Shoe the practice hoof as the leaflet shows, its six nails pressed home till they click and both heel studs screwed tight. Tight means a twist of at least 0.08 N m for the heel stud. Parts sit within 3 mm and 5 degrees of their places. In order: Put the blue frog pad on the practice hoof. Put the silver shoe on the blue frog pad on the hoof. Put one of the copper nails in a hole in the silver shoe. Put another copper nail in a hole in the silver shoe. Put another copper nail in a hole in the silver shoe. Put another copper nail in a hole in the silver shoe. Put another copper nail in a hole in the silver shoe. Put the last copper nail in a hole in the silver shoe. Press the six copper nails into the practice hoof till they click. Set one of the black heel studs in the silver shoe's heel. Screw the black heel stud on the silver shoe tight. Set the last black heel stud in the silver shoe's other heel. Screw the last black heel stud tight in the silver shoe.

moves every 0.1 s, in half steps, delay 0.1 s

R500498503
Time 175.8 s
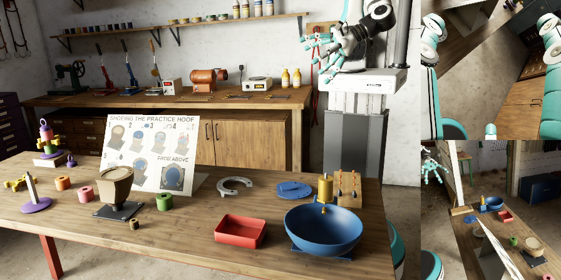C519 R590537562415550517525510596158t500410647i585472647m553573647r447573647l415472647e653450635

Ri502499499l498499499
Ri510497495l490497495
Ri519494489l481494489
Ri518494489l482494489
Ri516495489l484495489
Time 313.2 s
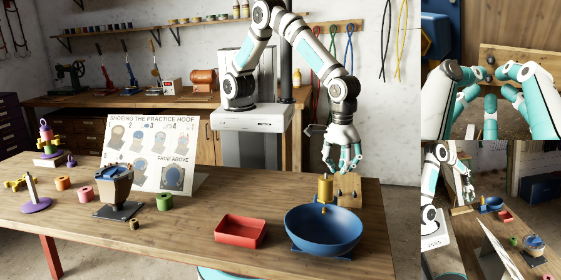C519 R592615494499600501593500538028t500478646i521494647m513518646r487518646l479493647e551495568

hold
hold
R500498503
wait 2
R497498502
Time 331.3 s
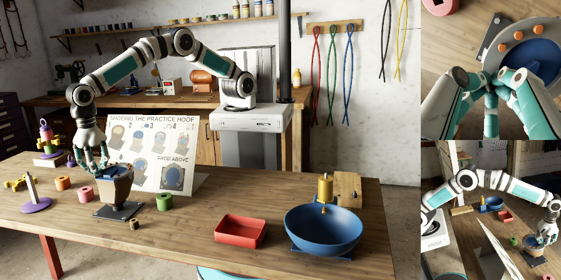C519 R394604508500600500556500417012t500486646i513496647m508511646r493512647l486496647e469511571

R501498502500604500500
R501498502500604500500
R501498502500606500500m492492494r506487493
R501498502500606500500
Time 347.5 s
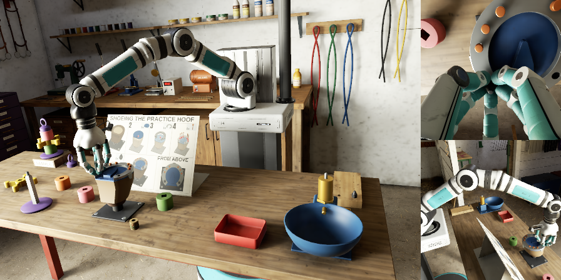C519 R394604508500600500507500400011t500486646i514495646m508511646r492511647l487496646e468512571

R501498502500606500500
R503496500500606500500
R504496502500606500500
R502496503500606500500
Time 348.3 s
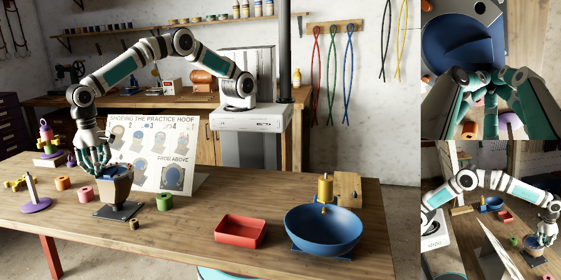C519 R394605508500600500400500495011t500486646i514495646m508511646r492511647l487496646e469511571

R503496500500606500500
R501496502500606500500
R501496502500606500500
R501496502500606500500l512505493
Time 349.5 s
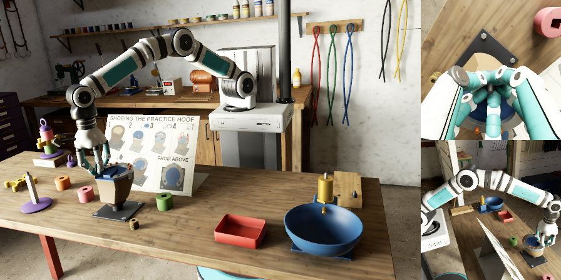C519 R394605508500600500559500581011t500486646i512494645m511507645r496512646l486501646e468512571

Rt500511494i489510492m488496494r501483491l516492493
Rt500512493i488510492m488494494r502482491l516492493
Rt500509495i491506494m492495495r502487493l511498495
Rt500503498i497502498m497499498r501495498l504498498
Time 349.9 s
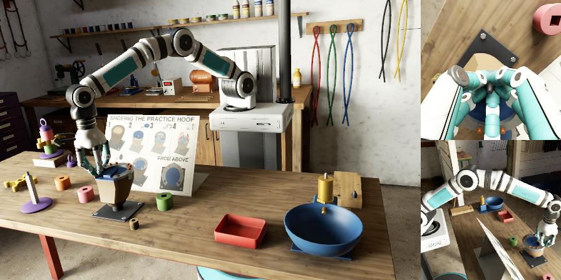C519 R394605508500600500560499580010t500485647i512495645m508509645r495511646l485499646e468512571

Rt500499500i501500500m501500500r500501500l500500499
Ri501500500m500501500l500499500
Rt500499500m500501500l499499500
Ri501500499r499500499l499499500
Rt500497499i503499499m501502499r498502499l497498499
Ri504499499m502503499r497503499l497498500
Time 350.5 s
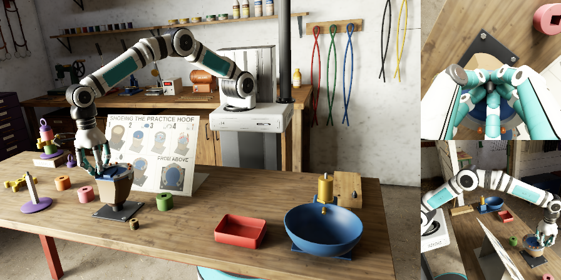C519 R394605508500600500560499580015t500483647i514494646m510510646r495514647l483499646e468512571

Rt500498500i503499500l498499500
Ri501500501m501503501r497502501l499499501
Ri501500501m500503501r497501501l500498501
Ri501501501r497500501l500497501
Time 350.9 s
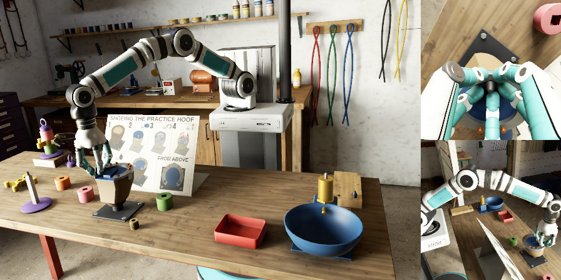C519 R394604508500600500560499580022t500480647i518493646m512514646r491516646l481497646e468512571

Rm500502501
Rl500498500
Rr499500500
R501494502
R501476502
R506458501498498501500
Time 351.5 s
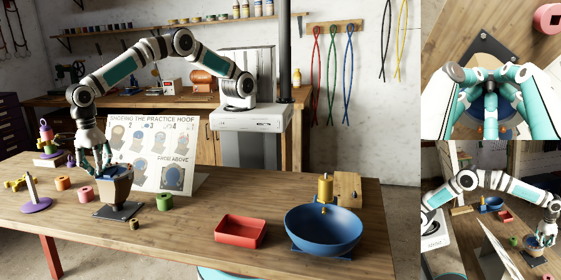C519 R394604508500600501560499580023t500480647i519494646m512516646r489516647l481494647e468512571

R526452501498484501500
R549458500496466505500t500498500i502499500m501502500r499501500l499499500
R569468497492452513500r499502500l498499500
R582476498487444519500t500498500
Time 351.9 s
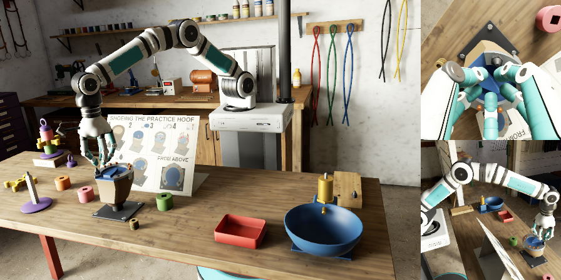C519 R401595507497600498545503589025t500479647i519494646m512517646r488516647l481494647e474505573

R591480496483438524500r499501500
R594482497482434530500
R599486498483430534500
R606488498487426537500
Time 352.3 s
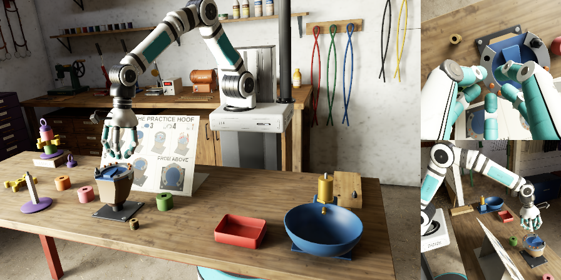C519 R420591505481596480496519598028t500478647i520493646m513518646r487518647l479493647e492488584

R613488496494422533500
R619488494505416528500
R620490493513412525500
R620492493514410527500
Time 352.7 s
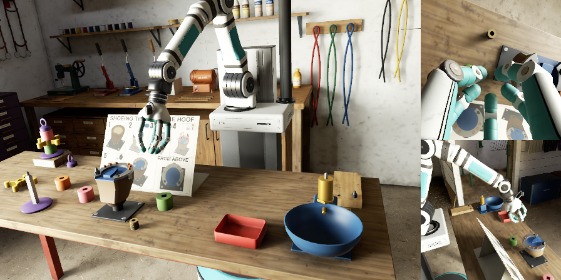C519 R445588503476591465437512576028t500478647i520493646m513518646r487518647l479493647e508479596

R619492494514410527500
R619494494513412525500
R617494495513412525500
R616496493511410526500
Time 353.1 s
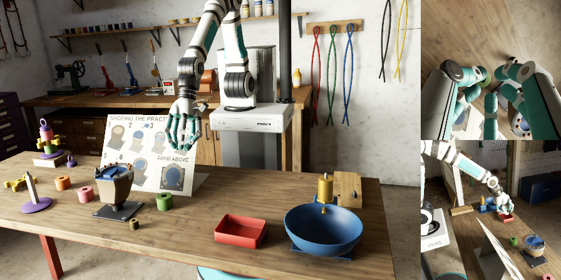C519 R472587501482590460403489520028t500478647i520493646m513518646r487518647l479493647e517476604

R615496492510410527500
R613498493508412529500
R613500493507412527500
R612500491507412527500
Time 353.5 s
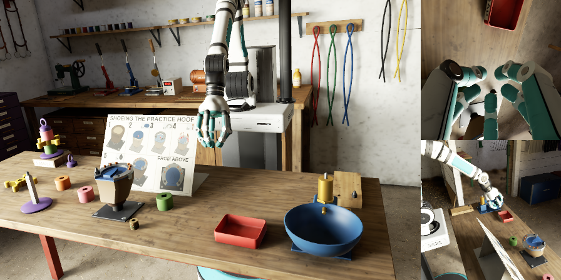C519 R497587499489589457416468455028t500478647i520493646m513518646r487518647l479493647e522475610

R612500491505412528500
R612502491504410529500
R610504493503410528500
R612506491500412527500
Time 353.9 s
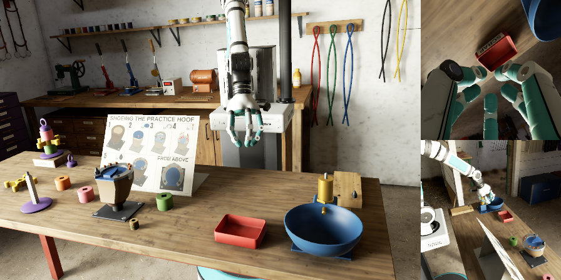C519 R522587497499590456471457414028t500478647i520493646m513518646r487518647l479493647e523475611

R612508491498412528500
R613510493498410528500
R615512492498410528500
R616514491497412530500
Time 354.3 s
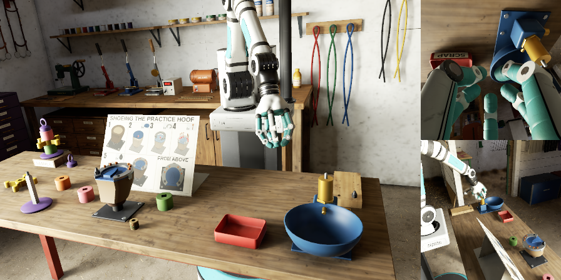C519 R547589495508590457540458419028t500478647i520493646m513518646r487518647l479493647e525476606

R613518490498414528500
R609520491508416529500
R603522490518420529500
R598526489528424529500
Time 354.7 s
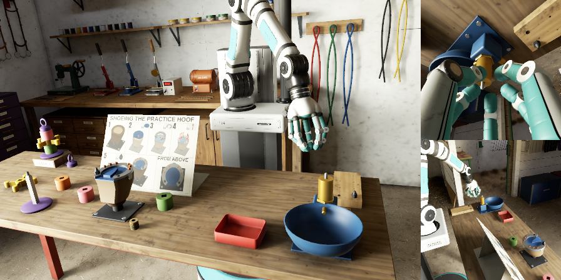C519 R572594493512594467588475460028t500478647i520493646m513518646r487518647l479493647e532478595

R595532491531426527500
R597542492530426525500
R591554494524430520500
R577566494515440511500
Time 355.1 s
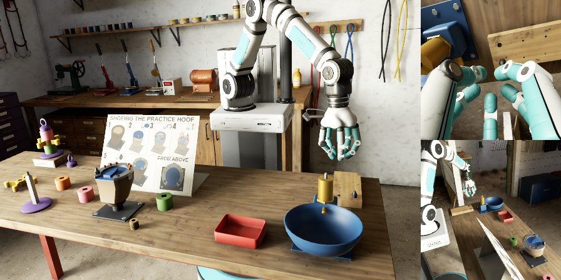C519 R593602492502600494599498512028t500478647i520493646m513518646r487518647l479493647e546488576

R554566496508458504500
R527554500503478500500
R508534501499492498500
R500512503499498498500
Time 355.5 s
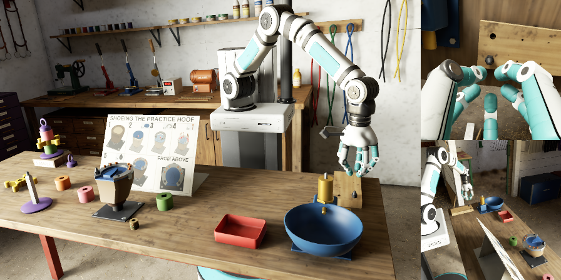C519 R604616491499600500593501538028t500478647i520493646m513518646r487518647l479493647e556500565

hold
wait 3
R497498502
R495498503
hold
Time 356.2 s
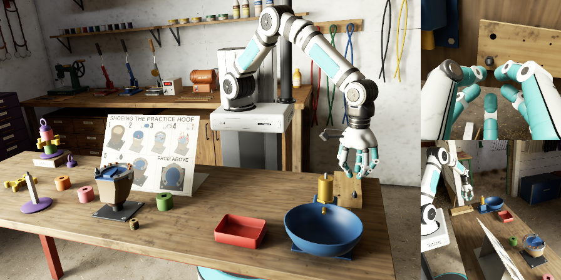C519 R603617491500600500592500538028t500478647i520493646m513518646r487518647l479493647e557501564

hold
hold
R501524502
R503548500
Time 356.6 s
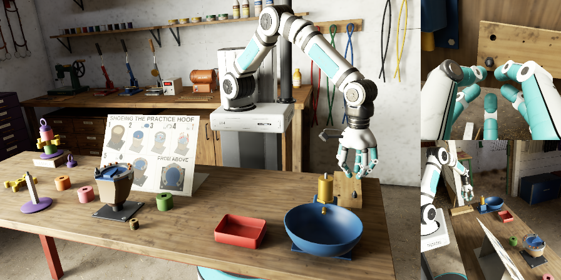C519 R603617491500600500592500538028t500478647i520493646m513518646r487518647l479493647e557500564

R504562499499500498500
R503560498
R498552501
R498538504
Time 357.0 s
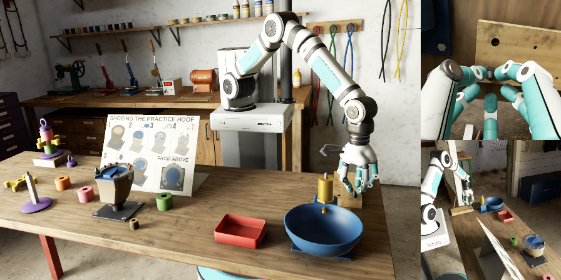C519 R604631490500600500592500538028t500478647i520493646m513518646r487518647l479493647e560506560

R500520503
hold
hold
Rt500502500i499501500m499499500r501499500l502501500
Rt500505500i496502500m497496500r503496500l505502500
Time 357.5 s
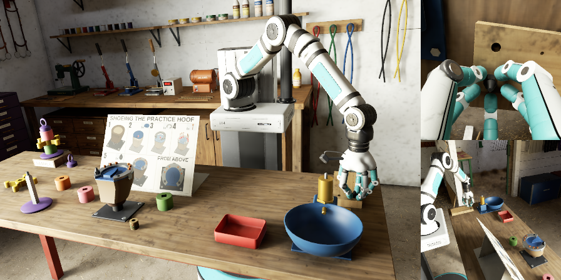C519 R604635490500600500592500538028t500478647i520493646m513518646r487518647l479493647e561509558

Rt500505500
Rt500505500i495501500m497496500r503496500l505502500
Rt500501500i495501500m497496500r503496500l505502500
Ri500499500m497496500r503496500l505501500
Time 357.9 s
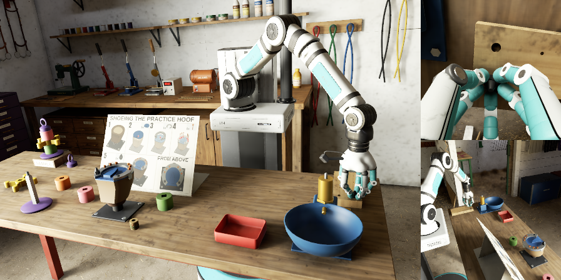C519 R604635490500600500592500538018t500483647i517495647m510514647r490514647l484495647e561509558

Rm497495500r503495500l506501500
Rt500500499i501500499m497495499r503495499l502500499
Rm500499499r504495499
Rr504495500
